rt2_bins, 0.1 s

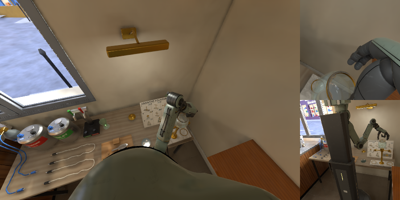R 393 -377 418, 0 -1 -100, -7 -100 1, 94, tips 19 -1 149, 31 113 150, 8 113 150, -13 48 79. Base. Head -18 50. Camera 104 -24 1042, 61 -20 -77, -31 -95 0

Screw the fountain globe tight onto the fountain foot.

0 131 123 129 124 127 140 45 128 128 128 128 128 128 128 128 128 128 128 128 128 128 128 128 128
